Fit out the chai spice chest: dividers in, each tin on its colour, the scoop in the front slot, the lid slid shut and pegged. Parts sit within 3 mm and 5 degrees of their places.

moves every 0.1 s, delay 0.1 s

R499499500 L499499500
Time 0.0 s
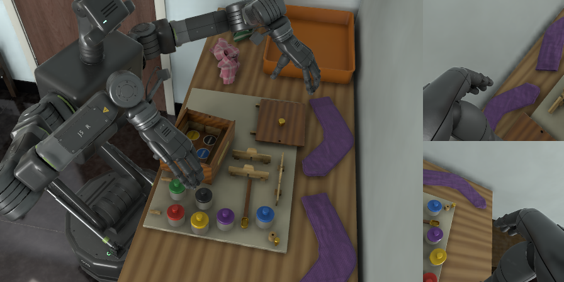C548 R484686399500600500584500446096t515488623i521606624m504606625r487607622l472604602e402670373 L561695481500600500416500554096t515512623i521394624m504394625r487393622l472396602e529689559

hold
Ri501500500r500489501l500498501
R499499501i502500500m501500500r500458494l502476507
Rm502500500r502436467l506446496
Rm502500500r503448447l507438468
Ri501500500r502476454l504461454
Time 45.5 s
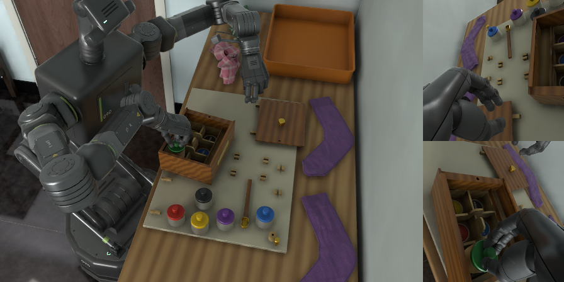C548 R477739463497600497592504539010t515534624i524558625m506558626r490543556l478542551e428676381 L533725500500600500478500598016t515468624i524437625m506438625r490460566l479461559e512705595

R498517500
hold
hold
Rt501512496
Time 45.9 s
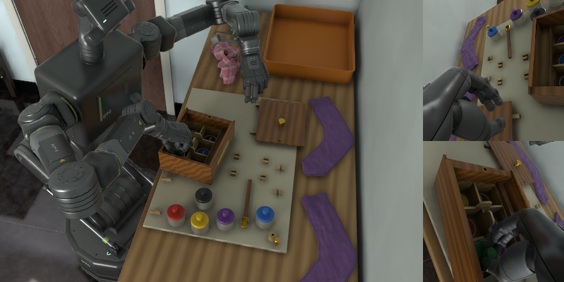C548 R476745463497600497592504539009t515534624i524558625m506558626r490543556l478542551e431681380 L533725501500600500478500598016t515468624i524437625m506438625r490460566l479461559e512705595

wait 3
R499500500t500506499i499497499m500497499
Rt500500501i500499500m500499500
Rt500499500i500501500m500501500
Rt500499499i500502500m500502500
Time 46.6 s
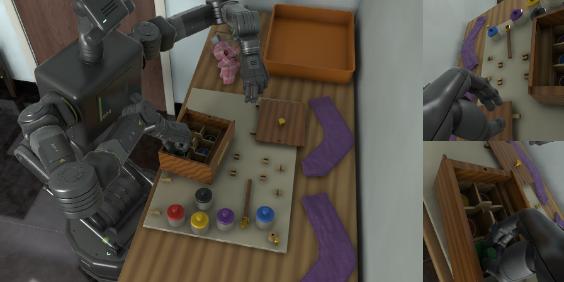C548 R476745463497600497592504539012t515532625i524558626m506558626r490543556l478542551e431681380 L533725501500600500478500598016t515468624i524437625m506438625r490460566l479461559e512705595

Rt500499499i500503500m500503500
R499498500t500498500i500504500m500504500
R498486500t500492500i500509500m500510500r500500503l500499503
R499472498r500499504
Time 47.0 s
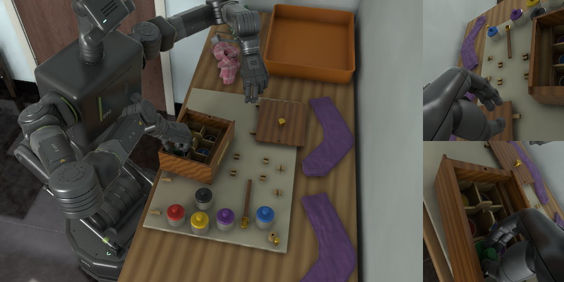C548 R476746463497600497592504539016t515530624i524561625m506561626r490543556l478542551e431681380 L533725500500600500478500598016t515468624i524437625m506438625r490460566l479461559e512705595

R500461491t500495500r500498507l501498506
R501460481501499499500l500499504
R503472465501498499500r500500504l500500503e460497483
R504489452501498499500r500500502l500500502e455511479
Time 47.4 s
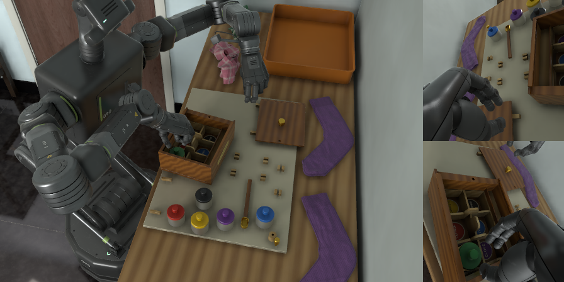C548 R477732459498600497592503540031t515524625i524569625m506569626r490541562l479540556e423675378 L533725501500600500478500598016t515468624i524437625m506438625r490460566l479461559e512705595

R504502446r500500502e455520479
R503507445501498500500e457524482
R501508446r500500502l500500501e459523486
R499509446500498499500e460520490
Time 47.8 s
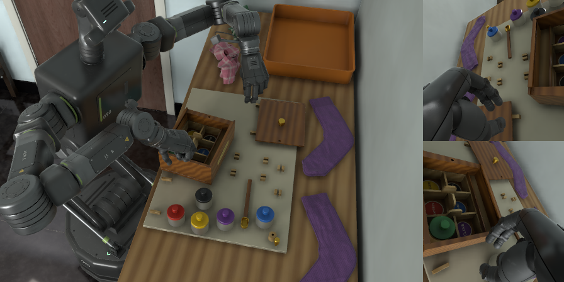C548 R479731439498600498591502542031t515524625i524569626m506569626r490541565l478540558e405681370 L533725500500600500478500598016t515468624i524437625m506438625r490460566l479461559e512705595

R496511447500498499500
R495514449500498499500l501499501
R496517462500498499500
R497518476500498499500
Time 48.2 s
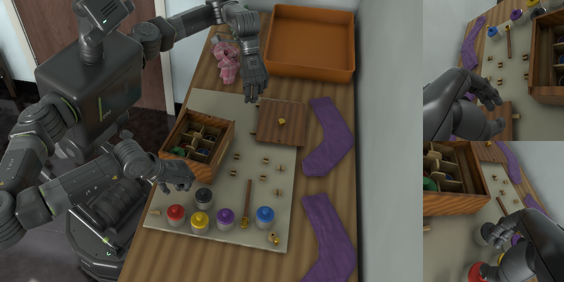C548 R478736417499600499590501544031t515524625i524569626m506569626r490541566l478540559e389690367 L532725500500600500478500598016t515468624i524437625m506438625r490460566l479461559e512705595

R498512490
R499504497
hold
R499498500500500500500
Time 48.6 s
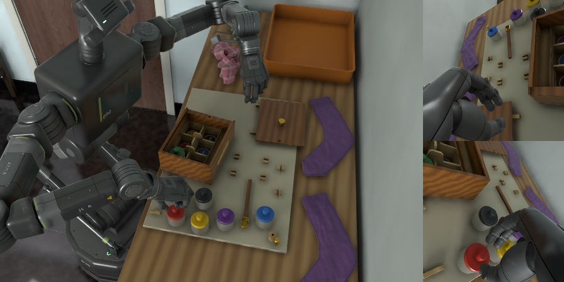C548 R477741411500600500589500546031t515524625i524569626m506569626r490541566l479539560e385693367 L532725500500600500478500598016t515468624i524437625m506438625r490460566l479461559e512705595

hold
hold
R500507501t500506500i500494500m500494500
R500515501
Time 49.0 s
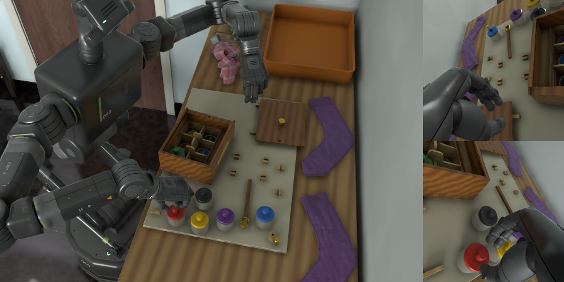C548 R477742410500600500589500546029t515525625i524568626m506568626r490541566l479539560e385694367 L532725500500600500478500598016t515468624i524437625m506438625r490460566l479461559e512705595

R499517501t500506500i500494500m500494500
R499513501t500505500i500494500m500494500
R499507500t500505500i500494500m500494500
Rt500505500i500494500m500494500
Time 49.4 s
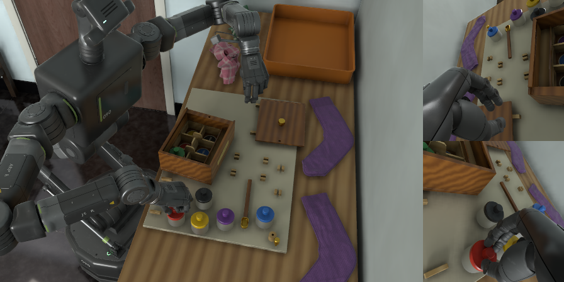C548 R477748411500600500589500546015t515531625i524561626m506561626r490541566l479539560e385696366 L533725500500600500478500598016t515468624i524437625m506438625r490460566l479461559e512705595

Rt500505500i500494500m500494500
Rt500504499i499497499m500498499
Rt501510497i498496498m500496497r500500498l500500498
Rt502515495i498494497m500494496r500500497
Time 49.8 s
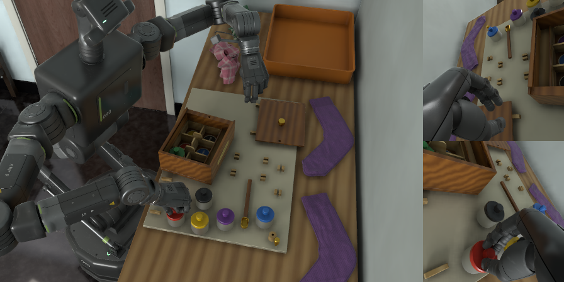C548 R477748411500600500589500546011t515532625i524558626m506558626r490541566l479539560e385696366 L532725500500600500478500598016t515468624i524437625m506438625r490460566l479461559e512705595

Rt502516494i498493497l501500497
Rt501514495i499492497r500500497l501501497
R499496501r500500497
R499492501l500500498
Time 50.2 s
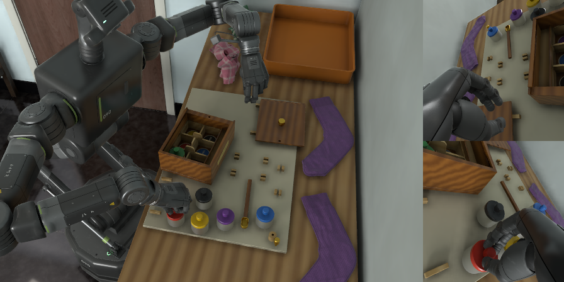C548 R477748411500600500589500546009t515534624i524558626m506558625r490541563l479539556e385696366 L532725500500600500478500598016t515468624i524437625m506438625r490460566l479461559e512705595

R499480501r500500497l500500498
R499469502500499500500e501488501
R500458510500498500500r500500497l500501498e506480502
R501453522500497500500
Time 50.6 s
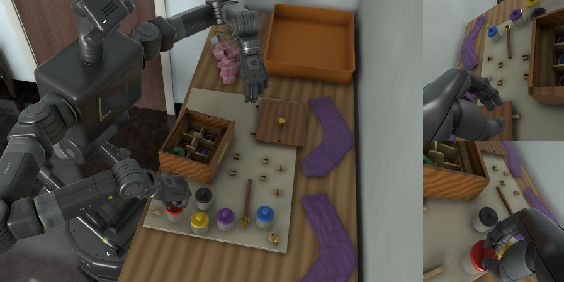C548 R477739411500600500589500546009t515534624i524558625m506558625r490541560l479540554e385694367 L532725500500600500478500598016t515468624i524437625m506438625r490460566l479461559e512705595

R501459537500496500500
R502470548500496501500r499501498l500501498
R502479555500496501500
R502485556500497500500e537477510
